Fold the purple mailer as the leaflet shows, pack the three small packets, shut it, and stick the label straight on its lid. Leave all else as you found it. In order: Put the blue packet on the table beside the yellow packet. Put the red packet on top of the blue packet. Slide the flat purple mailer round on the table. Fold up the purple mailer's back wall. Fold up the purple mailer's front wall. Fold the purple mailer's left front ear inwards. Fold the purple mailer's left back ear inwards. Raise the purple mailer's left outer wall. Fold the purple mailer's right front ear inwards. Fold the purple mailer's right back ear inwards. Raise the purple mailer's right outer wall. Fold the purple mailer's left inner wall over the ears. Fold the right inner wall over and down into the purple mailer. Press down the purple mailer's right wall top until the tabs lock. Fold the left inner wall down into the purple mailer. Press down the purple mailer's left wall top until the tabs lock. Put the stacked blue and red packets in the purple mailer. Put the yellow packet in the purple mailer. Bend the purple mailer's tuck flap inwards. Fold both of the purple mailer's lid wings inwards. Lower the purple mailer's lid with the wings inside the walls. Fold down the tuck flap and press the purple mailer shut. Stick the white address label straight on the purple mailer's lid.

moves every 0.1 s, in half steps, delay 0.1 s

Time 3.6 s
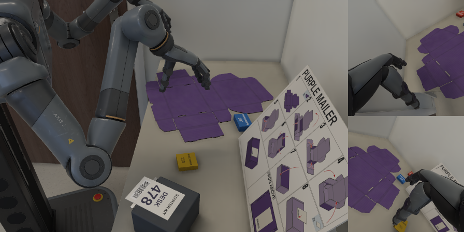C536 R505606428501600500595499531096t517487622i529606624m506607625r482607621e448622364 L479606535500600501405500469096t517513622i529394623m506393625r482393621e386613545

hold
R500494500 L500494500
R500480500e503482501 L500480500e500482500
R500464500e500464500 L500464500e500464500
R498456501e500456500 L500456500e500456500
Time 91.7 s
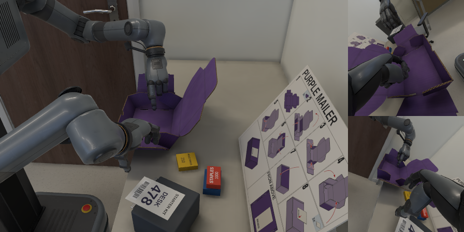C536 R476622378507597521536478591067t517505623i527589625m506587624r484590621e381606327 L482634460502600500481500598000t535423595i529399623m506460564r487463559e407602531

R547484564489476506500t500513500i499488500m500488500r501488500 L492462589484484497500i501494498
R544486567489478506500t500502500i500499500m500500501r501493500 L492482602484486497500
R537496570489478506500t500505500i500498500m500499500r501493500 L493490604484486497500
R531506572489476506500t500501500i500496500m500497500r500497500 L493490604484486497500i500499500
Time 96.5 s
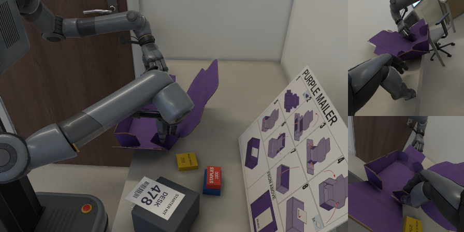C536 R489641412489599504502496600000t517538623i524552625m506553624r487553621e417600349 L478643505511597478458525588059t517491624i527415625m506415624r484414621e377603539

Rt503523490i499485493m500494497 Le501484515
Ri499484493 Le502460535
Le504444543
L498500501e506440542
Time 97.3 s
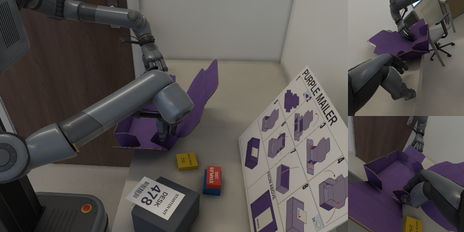C536 R489640412489599504502496600000t517539623i524553625m506553624r487552620e417600349 L477643505511597478459525588059t517491624i527415625m506415624r484414621e379585551

R501504502 L498500469e508486506
R499506503 L496498451e504504499
R499508503 L495498442
R501510502 L495498449500496500500
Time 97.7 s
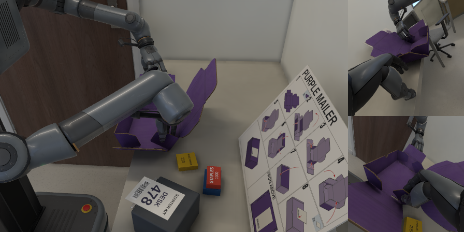C536 R489641412489599504502496600000t517539623i524553625m506553623r487552620e417600349 L477642497511597478458525588060t517491624i527415625m506415624r484414621e381580553

L490492465497488499500
L484488478495480498500
L482486483494476496500
L482488483494476496500
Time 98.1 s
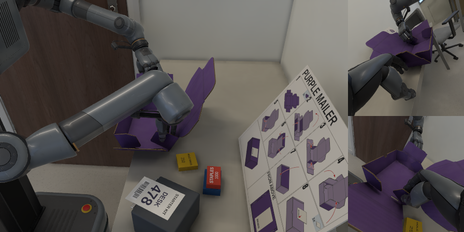C536 R489641413489599504502496600000t517539623i524553625m506552623r487551620e417600350 L474641490514596477449527582060t517491624i527415625m506415624r484414621e379578554

Rm500496499r500499500 L483490481495478498500
L485490475495480498500
L484492472496478495500
L482492472496478495500
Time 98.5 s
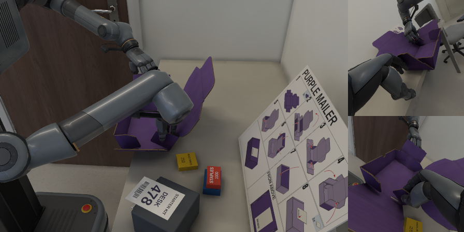C536 R489641413489599504502496600000t517539623i524553625m506553624r487552620e417600350 L470638485521595477437531571060t517491624i527415625m506415624r484414621e372575555

L483494474494478496500e441564463
R497510499498502494500 L485496474496478495500e439572451
R488514502494508481500 L484496472498478494500
R478518503492512469500 L486496477497476497500
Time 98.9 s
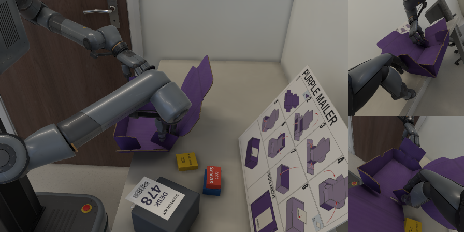C536 R489641413493600503503497600000t517539623i524553625m506553624r487552620e416601349 L466637479528593477427536558059t517491624i527415625m506415624r484414621e359588547

R475520502494508464500 L489498485494476500500
R477522501496502463500 L492502490491478503500
R479522501496500463500 L494504494489478506500
R481526500496500463500 L494504494491478505500
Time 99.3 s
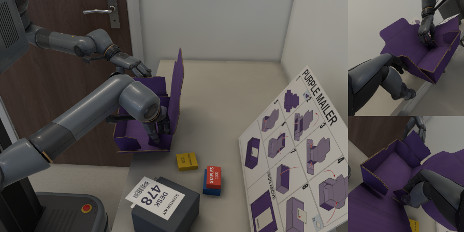C536 R485644414521598499508500600000t517539623i524553625m506553624r487552620e404607343 L463637476531592477418538542059t517491624i527415625m506415624r484414621e347601533

R481528500498500463500 L493504492491478503500
R483526499498500469500 L493504492491478505500
R487522500499500484500i499483493m500495498r500498499 L493502492491478505500
L494502494489478504500
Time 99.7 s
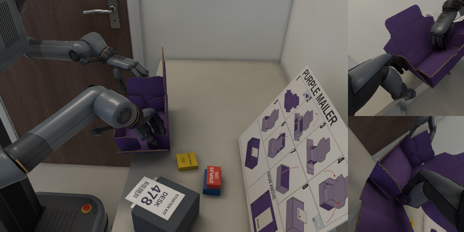C536 R483646414546589497508499600000t515539622i524553625m506553624r487552620e391611339 L461637475532592476411538524059t517491624i527415625m506415624r484414621e340608519

R496520501i499484493m500494496 L496504493490478501500
Re496506508 L497504492492480501500
L497504492492480501500
L497502492492480501500e481502439
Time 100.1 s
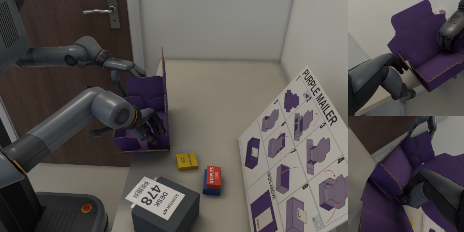C536 R483646414547588497508499600000t515539622i524553625m506552624r487552620e390612340 L460638473535590474408538506060t517491624i527415625m506415624r484414621e334611504

L499502490492478501500e484498442
L499502490492478501500e486496448
L499504490491480499500e486494454
L499504492491480499500e489494455
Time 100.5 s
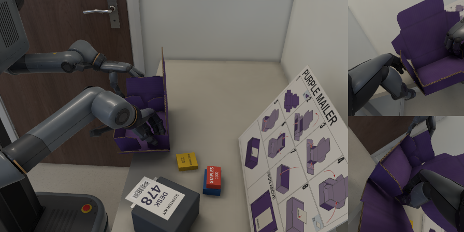C536 R483646414546588497508499600000t515539622i524553625m506552623r487552620e389612340 L459638471539588475408537488060t517491624i527415625m506415624r484414621e330611490

R496520499t505523490m500495498 L499502492490480501500e491492455
L501502489490480501500i500501500e493492454
L501502491494482500500e495492460
L500502494496490499500e496494476
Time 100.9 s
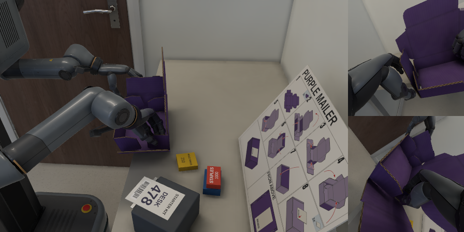C536 R483646414547588497508499600000t515539622i524553625m506552624r487552620e389612340 L459639469543587475411536471060t517491624i527415625m506415624r484414621e328609480

hold
hold
hold
Le502504525
Le504508554
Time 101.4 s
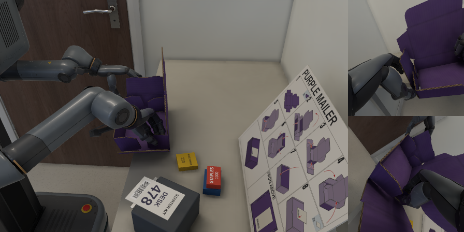C536 R483646414547588497508499600000t515539622i524553625m506552624r487552620e389612340 L459639469544586475412536468060t517491624i527415625m506415624r484414621e328608477

R496520499 L502502499e506508568
Le510506573
Le513504576
Li500501501e518502576
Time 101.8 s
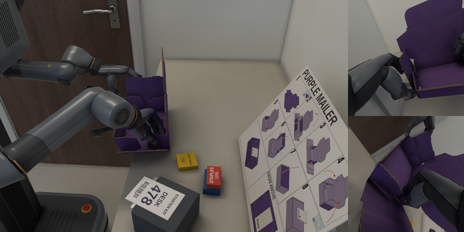C536 R483646414547588497508499600000t515539622i524553625m506552624r487552620e389612340 L459639469544586475412536468060t517491624i527415625m506415624r484414621e329610490

L499502498e519498576
L483502499e501484559
L463502498i500501500e472470522
L467502490501490502500e464480468
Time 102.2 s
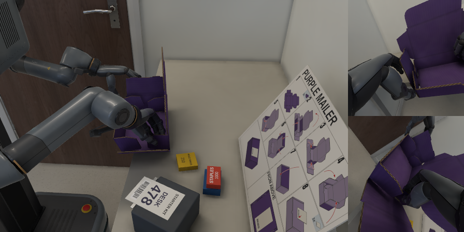C536 R483646414546588497508499600000t515539622i524553625m506552624r487552620e389612340 L457639469545586475412536468060t517491624i527415625m506415624r484414621e331608505

L486500484500476500500e479500438
L497500480500470500500e495510442
L501502478500470500500i500500499e509516459
L514502485501482497500e527522493
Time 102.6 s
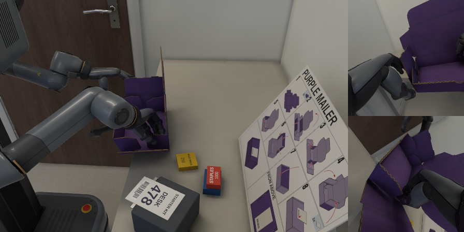C536 R482646414546588497508499600000t515539622i524553625m506553624r487552620e389612340 L452639467548586482418536455060t517491624i527415625m506415624r484414621e326607496

L530502490502498495500e543528526
L538504493502508495500e543524532
L539504495502510495500e536518524
L537504496502508495500
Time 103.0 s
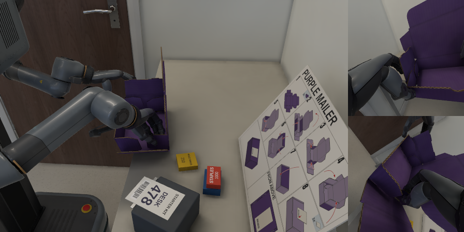C536 R482646414546588497508499600000t515539622i524553625m506552624r487552620e389612340 L457639464552585486422539451060t517492623i527416624m506415624r484414621e333612498

L534504495503508497500
L523504492
L512502492500504500500
Li500501501
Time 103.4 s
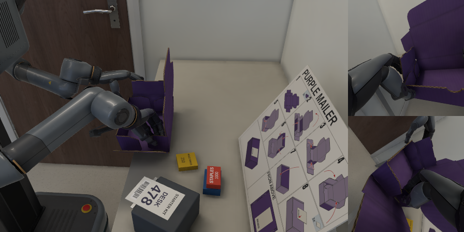C536 R483646414547588497508499600000t516538623i524553625m506551624r487550619e389612340 L463639464553583486422542454061t517492623i527414624m506415624r484414621e338614500

Li500502501
Lt500499500
L507502496
L513504495
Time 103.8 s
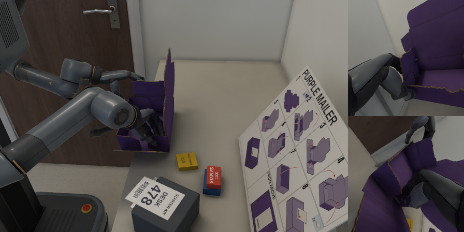C536 R483646414547588497509499600000t516538623i524553625m506551624r487550619e389612340 L464639464554583485422542454061t516492623i527415625m506415624r484414621e339615500

L518504496
L518504496t501499500
L513504495
hold
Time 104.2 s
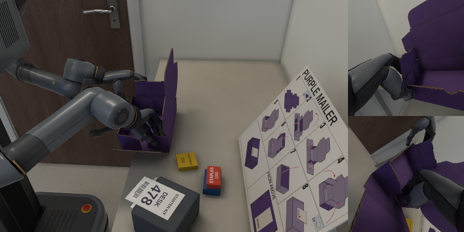C536 R483646414547588497509499600000t516538623i524553625m506551623r487550619e389612340 L466639465554583486422542454060t516492623i527415625m506415624r484414621e341616499

Li500502500
Lt502499501
hold
L507502496504512499500
L509502497509522497500
L510502499513526495500t500499500r500504500
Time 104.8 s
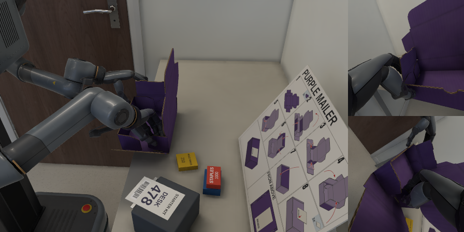C536 R483646414547588497509499600000t516538623i524553625m506551623r487550619e389612340 L467639465554583485421543457060t517492624i527415625m506415624r484414621e341616501

L510500499513528495500t499494499i500504500m500502500r501506500
L511500496514530497500t499489499i500506500m500503500
L513500494514530497500t499491499i500505500
L509500489514528497500t500497500i500503500m500501500
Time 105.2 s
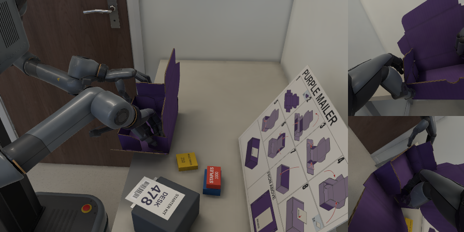C536 R483645414547588496509499600000t516538623i524553625m506550623r487550619e389612340 L468639466554583484416549476056t517489624i527416625m506417624r484419621e344614511

L505502484516526499500t500497500i500506500m500503500
L504502480517524501500t500498500i500505500r500505500
L505502477516524503500t500498500
L506504479517522511500t501499500i500504500
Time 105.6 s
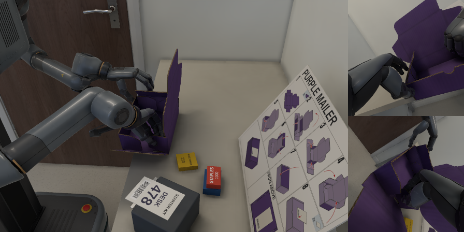C536 R483645414547588496509499600000t516538623i524553625m506550623r487550619e389612340 L469638465552584485415552495054t516488624i527416625m506420624r485421621e349612520

L509510484516518522500
L509516490511510526500t501499500m500499500e573486547
L507522496505504526500e556494527
L505530496501500521500e533500510
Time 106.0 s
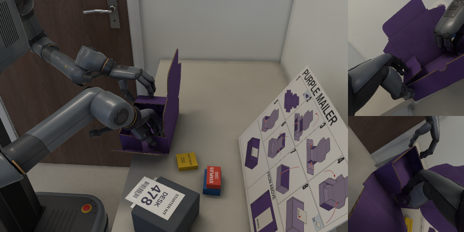C536 R483645413547588496509499600000t516538623i524553625m506550623r487550619e389612340 L470638463542590488410543509054t516490624i527418625m506421624r485425621e361609530

R496520506 L504536499501500515500t501499500i500501500e516502503
L504538499500502513500e508502499
Le508502499
hold
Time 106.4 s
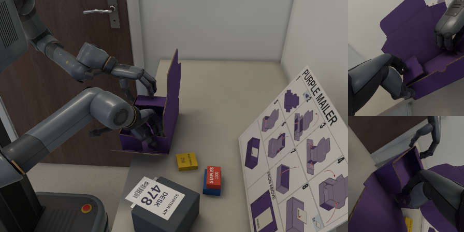C536 R483645413547588496509499600000t516538623i524553625m506550623r487550619e389612340 L470638463537592488408538509054t516489624i527418624m506420622r485425621e364609531

hold
Rt502515495i499490496m500498499
Rt500503500i500498500m500499500
R496520506t500499500i500501500m500501500r500501500
R499518503499498504500t501499500i500501500m500502500r500502500
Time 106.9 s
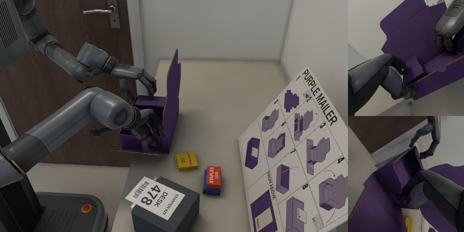C536 R482646414547588497509499600000t515536623i524554625m506550623r487550619e389612340 L470638463537592488408538509054t517489624i527418624m506420622r485425621e364609531

Rt501499499i500502499m500503500r500503500
Rt501499499i500503499m500503500r500503500
Rt501494500i501510500m500510501r499509501
R506502500t501489500i501512500m500513501r499512501
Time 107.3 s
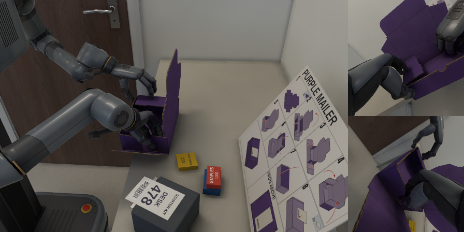C536 R481648414545589497508500600004t516534623i524556625m506553623r487553619e389612340 L470638463537592488408538509054t517489624i527418624m506419622r485425621e364609531

Rt501491500i501509500m500511501r499512501
Rm500507501
Ri500501500
Rr500502500
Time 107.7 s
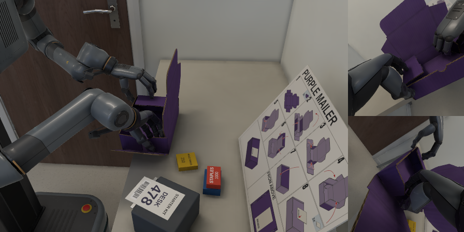C536 R481648414545589497508500600026t517524623i525567625m506566624r486566620e389612340 L470638463537592488408538509054t517489624i527418624m506420622r485425621e364609531

R501494497t500496501i500504500m500505500r500505500
R490468491499502503500t500490501i501510500m500510500r499511500
R483446487499502504500i501510500m500510500
R480440486500502506500t500495500
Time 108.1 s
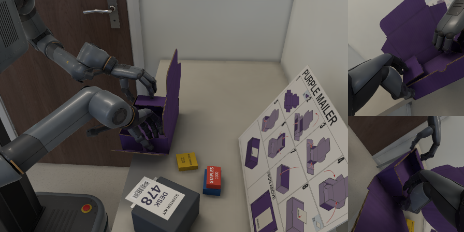C536 R480644413545589496508500600035t517520624i526571625m506571625r485571621e389612339 L470638463537592488408538509054t517489624i527418624m506420622r485425621e364609531

R478442478504506507500
R471448459510512511500r500501500
R467456441515518514500e448496471
R467462433518522515500
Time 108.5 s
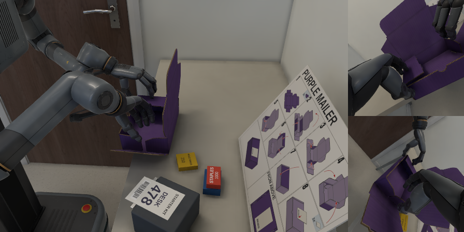C536 R473630407540592498513497599046t517515624i526578625m506578625r485578621e385609333 L470638463537592488408538509054t517489624i527418624m506420622r485425621e364609531

R472472429518524515500
R482488424518522515500
R489502417518522515500
R494508415518522515500
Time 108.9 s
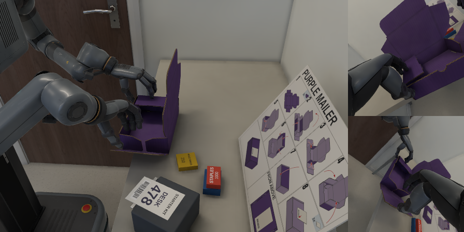C536 R465624392531595505531485594047t517515624i526578625m506578625r485578621e371607327 L470638463537592488408538509054t517489624i527418624m506419622r485425621e364609531

R498518420518522515500e448498501
R500536430517524513500
R501556453517524513500
R504574488518522515500
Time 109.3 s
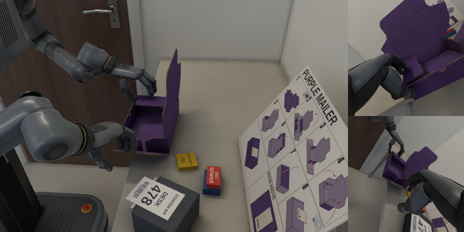C536 R462627375523596514549476584047t517515624i526578625m506578625r485578621e358607327 L470638463537592488408538509054t517489624i527418624m506420622r485425621e364609531

R508570510515518512500
R506542511506510506500
hold
hold
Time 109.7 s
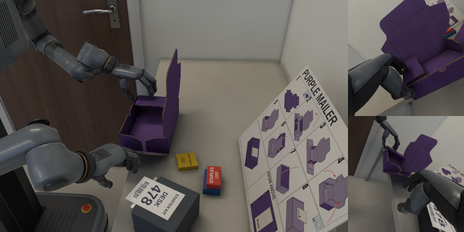C536 R462640374518596522561472574047t517515624i526578625m506578625r485578621e354610332 L470638463537592488408538509054t517489624i527418624m506419621r485425621e364609531

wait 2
R506504500
R510504499
R511506496
hold
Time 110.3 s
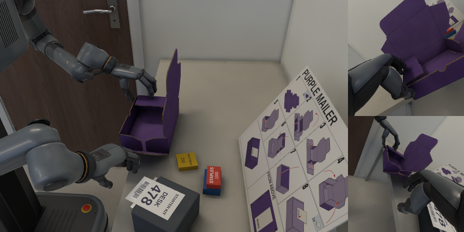C536 R462640374518596522561472574047t517515624i526578625m506578625r485578621e354610332 L470638463537592488408538509054t517489624i527418624m506419621r485425621e364609531

hold
R515492520502496499500
R526480540504494499500
R531478547504492499500
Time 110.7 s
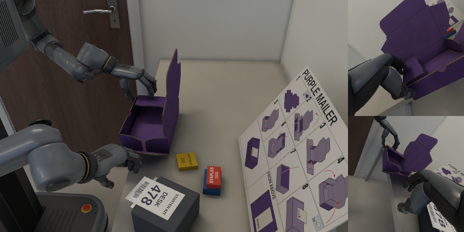C536 R463639376518596522560471575047t517515624i526578625m506578625r485578621e356610332 L470638463537592488408538509054t517489624i527418624m506419622r485425621e364609531

R529476549504490499500
R528468556506480498500
R527462561507470496500e567504505
R526470550504470499500e567500505
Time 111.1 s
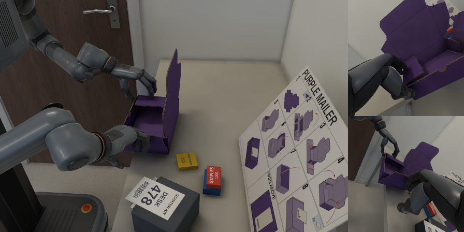C536 R468632387517595527551468580047t517515624i526578625m506578625r485578621e366611332 L470638463537592488408538509054t517489624i527418624m506419621r485425621e364609531

R524482540499474503500 L504536499
R525488536496478501500
R524490534496478501500
R520494529495480504500m500501500
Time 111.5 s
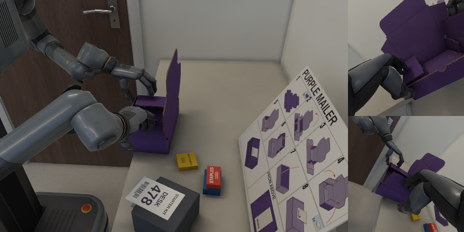C536 R473627397512595530534468588046t517515624i526578625m506577625r485578621e381610333 L470638463537592488408538509054t517489624i527418624m506419621r485425621e364609531

R518498521492482503500
R515500520491482503500
R515502520491484503500m500502500
R514506529489490504500
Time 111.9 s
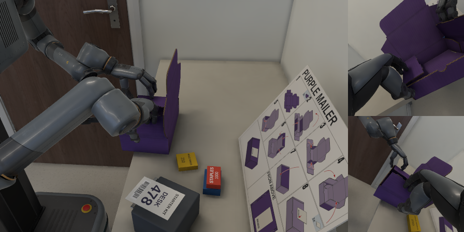C536 R475625403506596526520474594046t517515624i526578625m506577624r485578621e392608334 L470638463537592488408538509054t517489624i527418624m506419621r485425621e364609531

R513512538484496503500
R513518538480500503500m500503500
R512522536478500503500
R512526528477500506500
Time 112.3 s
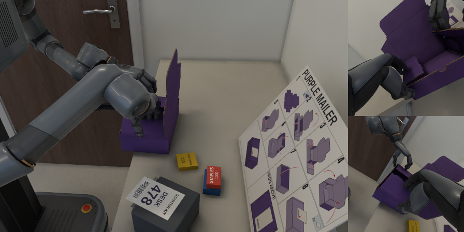C536 R477627410503599515516485598046t517515624i526577625m506578624r485578621e400606337 L470638463537592488408538509054t517489624i527418624m506419621r485425621e364609531

R510530518479500505500
R508534506488500502500m500499500
R505534496i500501500
R504536492
